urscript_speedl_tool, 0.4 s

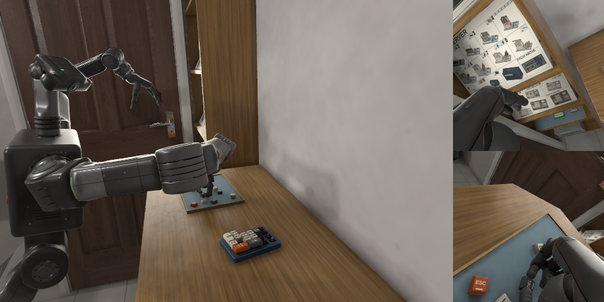R -103 435 902, 0 100 0, -61 0 80, 5, tips 18 32 107, 19 60 108, 7 43 66, -9 40 58, -21 40 53. L -354 141 1216, 0 100 0, -87 0 -49, 96, tips 15 12 123, 21 -106 124, 4 -106 125, -13 -107 122, -28 -104 102. Base. Camera 451, -1 29 96, 100 5 0

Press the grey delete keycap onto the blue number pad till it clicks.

speedl(in_tool([0.002, -0.071, -0.089, 0.00, 0.00, 0.74]), a=5) # right
rq_move(255) # right
set_thumb([0.000, 0.000, 0.000]) # right
set_index([0.000, 0.000, 0.000]) # right
set_middle([0.000, 0.003, -0.006]) # right
set_ring([-0.002, 0.002, -0.003]) # right
set_little([-0.001, 0.003, -0.004]) # right
speedl(in_tool([-0.001, 0.000, 0.000, 0.00, 0.00, 0.00]), a=5) # left
rq_move(0) # left
set_thumb([0.000, 0.000, 0.000]) # left
set_index([0.000, 0.000, 0.000]) # left
set_middle([0.000, 0.000, 0.000]) # left
set_ring([0.000, 0.000, 0.000]) # left
set_little([0.000, 0.000, 0.000]) # left
set_base([0.000, 0.000, 0.000])
